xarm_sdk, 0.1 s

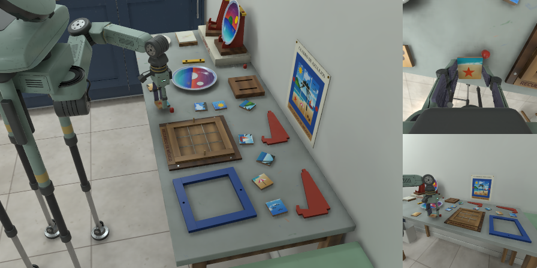R 509 202 43, 0 0 -100, 49 -87 0, 51. Base. Camera 769 -1087 959, -6 76 -64, 100 7 0
arm.set_servo_cartesian([509.0, 201.5, 42.8, -179.9, -0.3, 29.6])
arm.set_gripper_position(361)
base.move(0.0, 0.0, 0.0)

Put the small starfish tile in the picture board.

arm.set_servo_cartesian([521.4, 182.4, 77.8, -179.7, 0.2, 28.1])
arm.set_gripper_position(296)
